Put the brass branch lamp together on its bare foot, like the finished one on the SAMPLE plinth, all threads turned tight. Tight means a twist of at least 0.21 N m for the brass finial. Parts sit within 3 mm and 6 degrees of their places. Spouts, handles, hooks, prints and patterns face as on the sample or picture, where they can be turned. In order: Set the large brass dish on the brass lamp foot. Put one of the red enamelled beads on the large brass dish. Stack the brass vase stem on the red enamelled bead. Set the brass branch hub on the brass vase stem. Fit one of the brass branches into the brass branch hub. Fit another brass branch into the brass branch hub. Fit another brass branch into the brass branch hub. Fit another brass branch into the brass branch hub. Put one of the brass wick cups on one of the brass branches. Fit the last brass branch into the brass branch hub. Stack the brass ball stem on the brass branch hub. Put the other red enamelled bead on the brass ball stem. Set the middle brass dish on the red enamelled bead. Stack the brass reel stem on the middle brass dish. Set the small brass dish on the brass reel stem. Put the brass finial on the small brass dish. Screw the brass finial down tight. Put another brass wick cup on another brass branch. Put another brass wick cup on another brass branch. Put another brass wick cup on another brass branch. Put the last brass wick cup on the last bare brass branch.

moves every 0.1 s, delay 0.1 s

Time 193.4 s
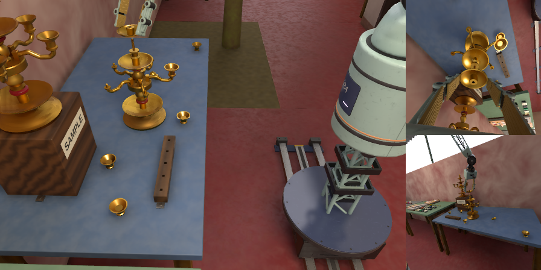C542 R442600498469586460579500439086e547442507

R500508500
R500506500
R500505500
R500505500
hold
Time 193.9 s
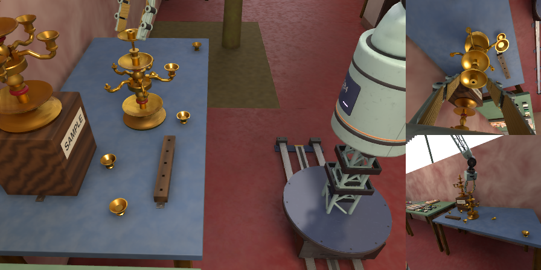C542 R442604498469586460579500439086e545444508

hold
hold
R500506500
R500514500
R500517500
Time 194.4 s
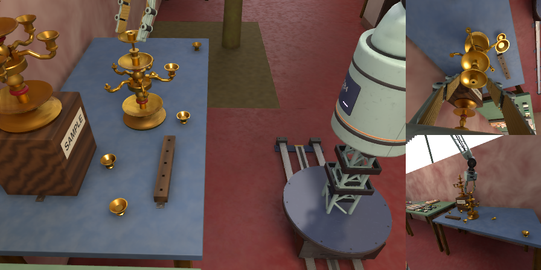C542 R442605498469587460579500439086e544445508

R501515501
R500512501
R500509500
R500503500
R500500500
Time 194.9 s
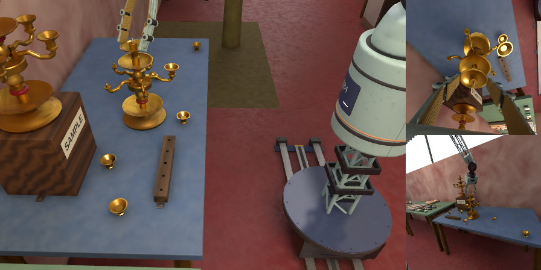C542 R442613498469586460579500439086e540449510

hold
hold
R500500500500500500517
hold
hold
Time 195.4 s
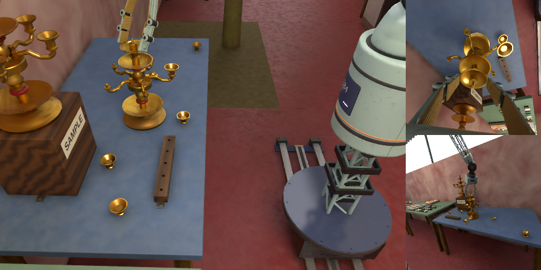C542 R442614498469586460579500439086e540449510

hold
hold
hold
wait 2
R501494501
R502488503
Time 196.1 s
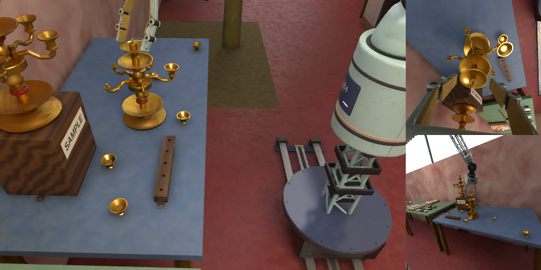C542 R442614498469587460579500439103e540449510

R504485506501499499500
R505487508503497498500
R507494514508493495500
R509501520513489492500
R508508525517486491500
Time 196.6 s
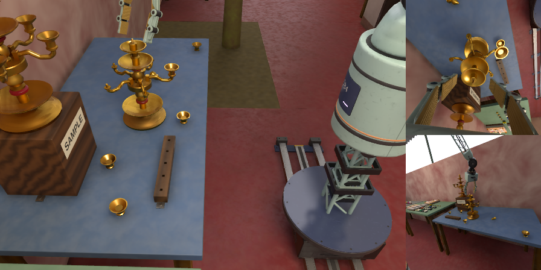C542 R445607502474590464582501443103e543445509

R508513528519485491500
R508516530521485491493
R507520532523485493500
R506521532524484495479
R504521532524485496500
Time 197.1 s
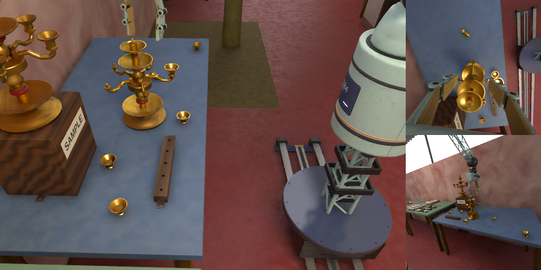C542 R450615518494600492595503469096e538449504

R502522530523486497500
R502523529521486498485
R502521527519487500500
R501520525517487501500
R501519523515487500490
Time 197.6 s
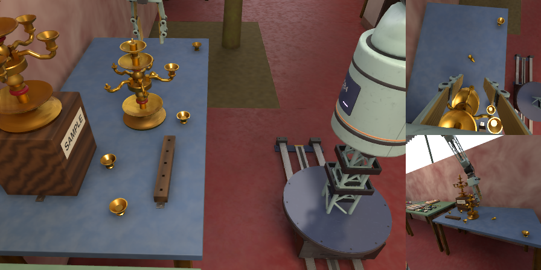C542 R451626535496596527600505497067e531455498

R500519522514488500500
R499519521513489501500
R500519520512489502495
R499519519511489502500
R499520518510489501500
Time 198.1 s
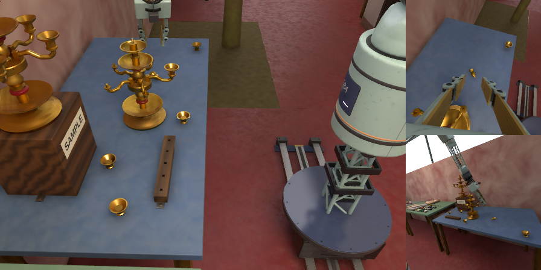C542 R451637547487588546598504520052e525462497

R498520517510489501500
R499520516510489502500
R498521515510489503500
R498522515510489504500
R497523513510489504500
